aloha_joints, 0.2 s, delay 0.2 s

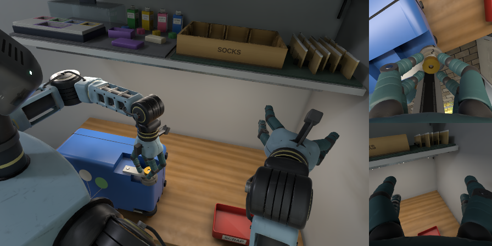R joints 22 44 45 139 -118 89 -73, 425 -396 512, 99 5 -10, 4 -99 -11, 112, tips 19 -66 131, 19 66 131, -19 66 131, -19 -66 131. L joints 96 10 -85 101 -83 94 -4, 367 -49 235, 0 0 -100, -9 -100 0, 22, tips 19 19 131, 19 -19 131, -19 -19 131, -19 19 131. Torso joints 689. Base. Camera -38 -393 774, 72 41 -56, 53 -84 8
[1.684, 0.174, -1.492, 1.760, -1.447, 1.646, -0.063, 0.20, 0.019, 0.019, 0.131, 0.019, -0.019, 0.131, -0.019, -0.019, 0.131, -0.019, 0.019, 0.131, 0.389, 0.772, 0.788, 2.428, -2.059, 1.562, -1.273, 1.00, 0.019, -0.066, 0.131, 0.019, 0.066, 0.131, -0.019, 0.066, 0.131, -0.019, -0.066, 0.131, 0.689, 0.000, 0.000, 0.000]

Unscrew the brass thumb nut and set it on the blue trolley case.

[1.649, 0.173, -1.460, 1.762, -1.475, 1.675, -1.105, 0.20, 0.019, 0.019, 0.131, 0.019, -0.020, 0.131, -0.019, -0.020, 0.131, -0.019, 0.019, 0.131, 0.389, 0.772, 0.787, 2.428, -2.059, 1.562, -1.272, 1.00, 0.019, -0.066, 0.131, 0.019, 0.066, 0.131, -0.019, 0.066, 0.131, -0.019, -0.066, 0.131, 0.689, 0.000, 0.000, 0.000]
